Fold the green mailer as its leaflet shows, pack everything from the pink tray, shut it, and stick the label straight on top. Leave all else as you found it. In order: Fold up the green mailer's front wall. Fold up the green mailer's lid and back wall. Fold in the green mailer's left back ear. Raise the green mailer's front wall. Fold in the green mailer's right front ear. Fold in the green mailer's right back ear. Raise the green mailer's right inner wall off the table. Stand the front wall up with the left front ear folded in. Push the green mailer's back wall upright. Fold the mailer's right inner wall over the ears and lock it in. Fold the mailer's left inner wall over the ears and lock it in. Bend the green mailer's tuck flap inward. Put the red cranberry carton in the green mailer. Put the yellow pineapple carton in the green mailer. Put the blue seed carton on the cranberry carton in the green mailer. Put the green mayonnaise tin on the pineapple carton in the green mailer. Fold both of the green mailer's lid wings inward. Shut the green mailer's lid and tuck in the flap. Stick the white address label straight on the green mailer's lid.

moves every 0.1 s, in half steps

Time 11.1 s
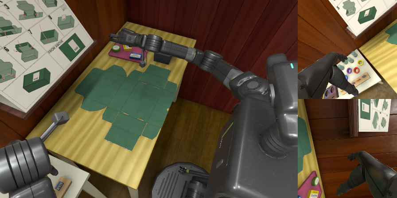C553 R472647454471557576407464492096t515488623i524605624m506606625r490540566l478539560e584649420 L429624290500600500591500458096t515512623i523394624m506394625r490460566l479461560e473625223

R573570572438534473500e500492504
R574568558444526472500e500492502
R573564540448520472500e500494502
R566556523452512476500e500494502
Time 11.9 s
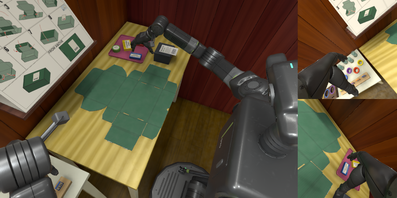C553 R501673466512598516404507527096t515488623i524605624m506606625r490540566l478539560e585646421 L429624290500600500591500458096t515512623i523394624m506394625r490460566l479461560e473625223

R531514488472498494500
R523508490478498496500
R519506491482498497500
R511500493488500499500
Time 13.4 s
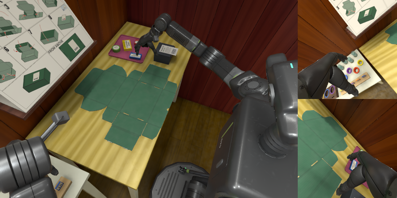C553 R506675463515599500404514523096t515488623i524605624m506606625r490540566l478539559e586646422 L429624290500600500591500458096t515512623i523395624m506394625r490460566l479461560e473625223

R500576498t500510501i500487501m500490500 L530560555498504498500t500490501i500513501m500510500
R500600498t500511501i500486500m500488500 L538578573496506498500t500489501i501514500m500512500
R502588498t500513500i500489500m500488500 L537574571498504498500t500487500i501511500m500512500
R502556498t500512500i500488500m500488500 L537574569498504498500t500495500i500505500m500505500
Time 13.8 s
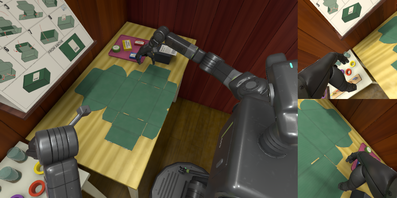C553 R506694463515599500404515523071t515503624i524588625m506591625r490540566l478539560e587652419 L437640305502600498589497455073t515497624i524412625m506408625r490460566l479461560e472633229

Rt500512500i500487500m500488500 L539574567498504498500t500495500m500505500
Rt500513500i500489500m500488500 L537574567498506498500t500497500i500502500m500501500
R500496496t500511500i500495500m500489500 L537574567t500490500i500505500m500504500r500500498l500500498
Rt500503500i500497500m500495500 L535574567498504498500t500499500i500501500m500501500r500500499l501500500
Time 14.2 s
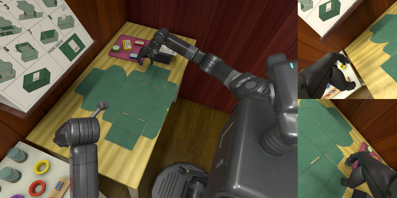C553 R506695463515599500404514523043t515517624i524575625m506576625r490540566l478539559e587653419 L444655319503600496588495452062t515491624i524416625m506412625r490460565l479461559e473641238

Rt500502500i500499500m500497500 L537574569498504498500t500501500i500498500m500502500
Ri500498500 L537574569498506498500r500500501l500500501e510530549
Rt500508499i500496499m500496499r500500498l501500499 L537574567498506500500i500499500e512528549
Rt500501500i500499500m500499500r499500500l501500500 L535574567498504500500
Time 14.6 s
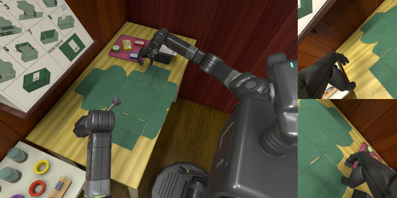C553 R506695463515599500404514523036t515521624i524572625m506573625r490540565l479539559e587653419 L451671334504600494586493449066t515493624i524413625m506413625r490460566l479461560e475647248

Ri500501500r500500501 L535574567498504498500
Rt500498500r500500501 L537574567498504498500
L537574567498504498500
Ri500501500 L537574569500506498500
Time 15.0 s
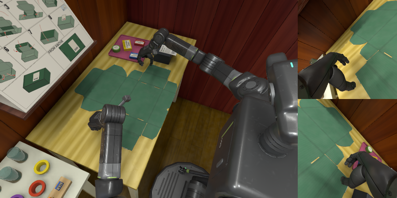C553 R506695463515599500404515523039t515519624i524574625m506574625r490540566l479539559e587653419 L459687349506599492584490447066t515493624i524413625m506413625r490460566l478461560e479654260

L533568563500506500500
L521542540
L509514513500500500500
L500498498
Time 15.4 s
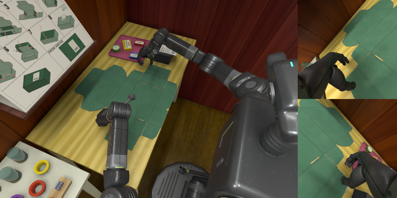C553 R506695463515599500404514523039t515520624i524574625m506574625r490540566l479539559e587653419 L462695356506599491583490445066t515493624i524413625m506413625r490460566l478461560e483658268

hold
hold
hold
L502496496
L502494496
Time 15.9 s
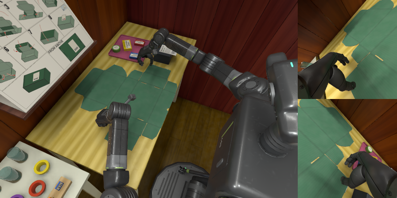C553 R506695463515599500404515523039t515520624i524574625m506574625r490540566l479539559e587653419 L462695356506599491583490445066t515493624i524413625m506413625r490460566l478461560e483658267

hold
L500496496
hold
hold
R502516498 L502518500
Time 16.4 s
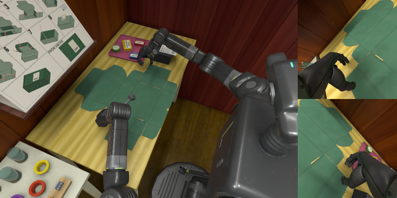C553 R506695463515599500404514523039t515520624i524574625m506574625r490540566l479539559e587653419 L462695355506599492583490445066t515493624i524413625m506413625r490460566l478461560e483658267

R502536498 L502536500e506510500
R502548498 L504548500e508514501
R500544498 L502546500
R502538496 L504540498
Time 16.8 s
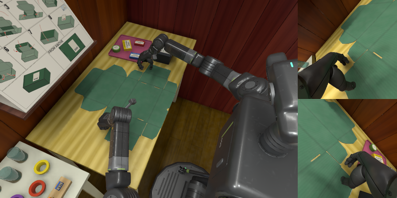C553 R506704463515599500404515523039t515520624i524574625m506574625r490540566l479539559e587656417 L463703356507599491583490445066t515493624i524413625m506413625r490460566l478461560e485660267

R502528494 L504530498
R502514494
L502508498
hold
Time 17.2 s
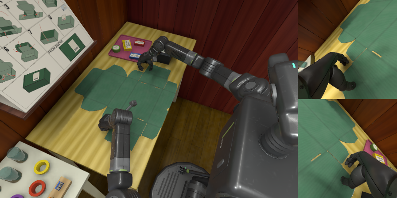C553 R506707463513599500404513524039t515520624i523574625m506574625r490540566l479539559e587657417 L463707356505600492583491445065t515493624i523414625m506413625r490460566l478461560e486662267

Ri501501501 L502506498
R502508496 Li501499500m501500500
R504504496 L504500498
R504500494i501502501 L506496498
R507498487i501502501 L512496503
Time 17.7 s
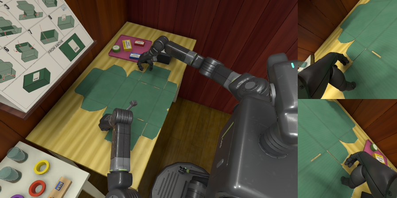C553 R506706463514599500404513524039t515520624i524574626m506574625r490540566l479539559e587657417 L463706356506599492583491445066t515493624i524413625m507413625r490460566l478461560e486662267

R510500479 L516496503
R514500477i501502500 L514496499500502500500
R520500475500504498500 L509496493500504500500i500500501
R529500468500508498500 L501496486500508500500
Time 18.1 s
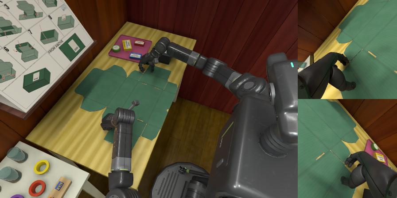C553 R509706459514599500404514526040t515520624i524576626m506574625r490540566l479539559e592658417 L466706356506599491582490443066t515493624i524412626m507413625r490460566l478461560e486663267

R539500459500510498500i500499500 L498496480500512500500
R550500450498514498500 L498498474500514500500i500501499
R557502440498516498500i500498500 L498498472500516500500
R559502436498516498500 L498498470500516500500
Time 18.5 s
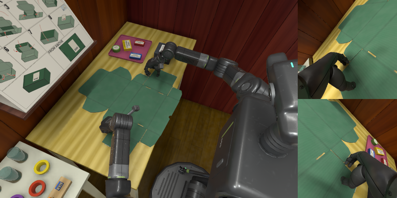C553 R518706449514599499407514535040t515520624i524576626m506574625r490540566l479539559e606658417 L465706351505599491575490435065t515493624i524414625m507413625r490460566l478461560e485663261

R557500436498516498500i499497500 L498496472500516500500
R553500442498516498500 L500498476500516498500
R546500447500514498500 L500500478500514500500
R533500460500510498500 L501500484500510500500
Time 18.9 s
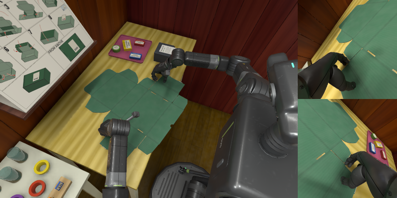C553 R528706438514599497411514544039t515520624i523574626m506574625r490540566l479539559e619653417 L465706347504599490568490428065t515493624i524413625m507413625r490460566l478461560e483663255

R522500472498506498500 L501500488500506500500
R511500485 Li500500501
R505498492 L500496498
R502482500i501499499 L498482498
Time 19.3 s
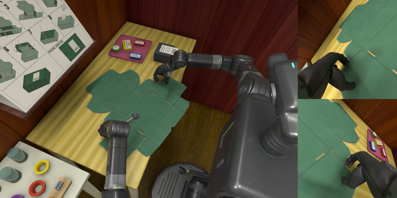C553 R530706436514599496412515546039t515520624i523574626m506574625r490540566l479539559e622651417 L465706346504599490567490426065t515493624i524413626m507413625r490460566l478461560e483663254

R502462502 L496462496
R506438496 L503440492e482472499
R513424487i500501500 L513426487
R520418479i500501501 L523418484
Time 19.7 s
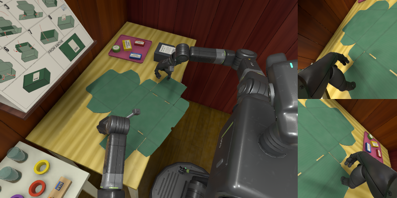C553 R531696436515599496412515546039t515520624i524573625m506574625r490540566l479539559e624645419 L466695345504599490567490426066t515493624i524413626m507413625r490460566l478461560e480658253

R520420479 L525422484
R513448485 L515448489
R505478492 L506480494
hold
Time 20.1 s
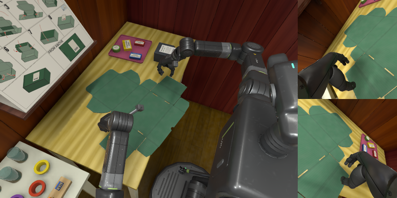C553 R534685433515599496412515546039t515520624i524574626m506574625r490540566l479539559e627636420 L469685343504599490567490427066t515493624i524413626m507413625r490460566l478461560e478655253

hold
hold
hold
B499501496
B497503486
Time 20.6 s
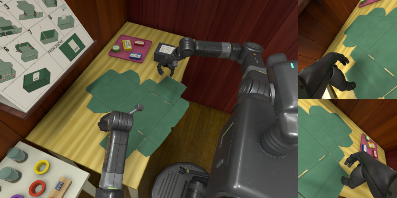C553 R534685433515599496412515546039t515520624i524574626m506574625r490540566l479539559e627636420 L469685343504599490567490426066t515493624i524413626m507413625r490460566l478461560e478655253

L500498496 B494506470
B491510454
B489513441
B487516432
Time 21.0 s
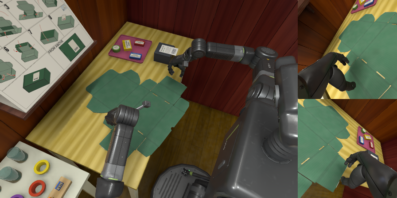C553 R553685433514599494418515556039t515520624i524574626m506574625r490540566l479539559e643636409 L477685351503599490558490419066t515493624i524413626m507413625r490460566l478461560e476655260

B486517426
B485517425
B486516428
B488514435
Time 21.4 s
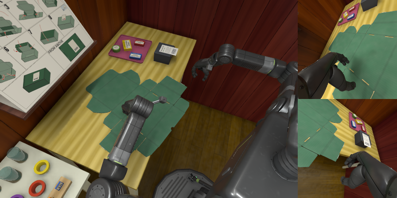C553 R581685427513599492430515570039t515520624i524574626m506574625r490540566l479539559e669637384 L492685361501599489542490410066t515493624i524413626m507413625r490460566l478461560e473655275

B490512445
B492508460
B495505475
hold
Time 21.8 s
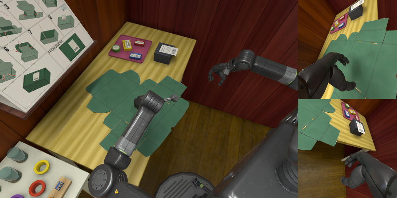C553 R604685419511599490442515580039t515520624i524574626m506574625r490540566l479539559e681636367 L505685368499599490527490404066t515493624i524413626m507413625r490460566l478461560e474655284

hold
hold
hold
hold
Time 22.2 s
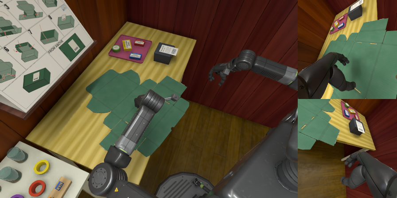C553 R604685420511599490442515580039t515520624i524574626m506574625r490540566l479539559e681636367 L505685369499599489527490404066t515493624i524413626m507413625r490460566l478461560e474655284

hold
hold
hold
hold
Re496518498
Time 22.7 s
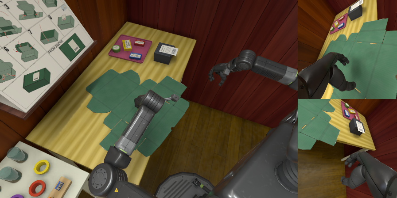C553 R604685420511599490442515580039t515520624i524574626m506574625r490540566l479539559e681637367 L505685368499599489527490404066t515493624i524413626m507413625r490460566l478461560e474655283

Re492538493
Re489552491
Re487554491
hold
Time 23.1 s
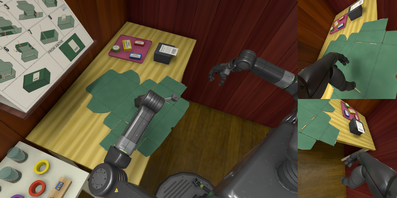C553 R604685420511599490442515580039t515520624i524574626m506574625r490540566l479539559e679646366 L505685368499599489527490404066t515493624i524413626m507413625r490460566l478461560e474655283

hold
hold
hold
R480498474505490510500e507514483 L464508521508490497500
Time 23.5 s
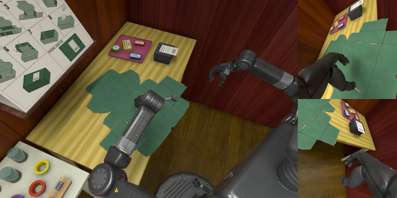C553 R603685420511599490441514580039t515520624i524574626m506574625r490540566l479539559e679647366 L505685369499599490528490404066t515494624i524413626m507413625r490460566l478461560e473655284

R460500451510480521500e515530465 L428516545518480495500
R451504436514476527500 L408522553523474494500
R451502438514476527500 L407522555523474494500
R453502440512476527500 L407522555523474494500
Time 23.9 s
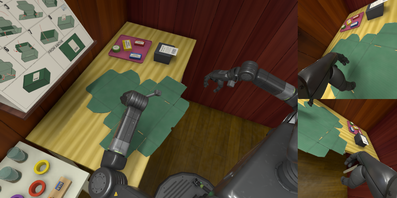C553 R594686409496600499429498570039t515520624i524574626m506574625r490540566l479539559e682654357 L489689379504600503542501409066t515494624i524413626m507413625r490460566l478461560e474657281

R454502442512476527500 L411522555525476494500
R453502440512476527500 L416528554522476496500
R453502440514476527500 L422536548520478496500
R451504440514476527500 L447554532514486497500e515516509
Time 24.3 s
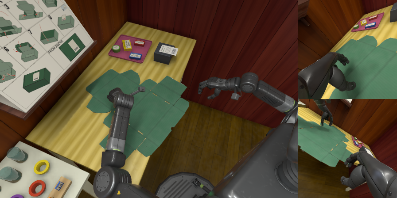C553 R584687398476597505420477556039t515520624i524574626m506574625r490540566l479539559e682663347 L472695391506598518557511418066t515494624i524413626m507413625r490460566l478461560e476659283

R453504440512476527500 L477568512508492499500e516522501
R453504440512474527500 L494558502
R452504442512474527500 L498536500
R452506442512476527500 L500516500
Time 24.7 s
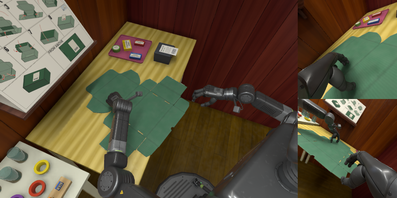C553 R573688386457590508418457539039t515520624i524574626m506574625r490540566l479539559e682669339 L469705393506597522559514421066t515494624i524413626m507413625r490460566l478461560e479663284

R450506442512476527500 Lt500499500
R448506442512474527500
R448506444514474527500e501492514
R450506446514476527500e496494522
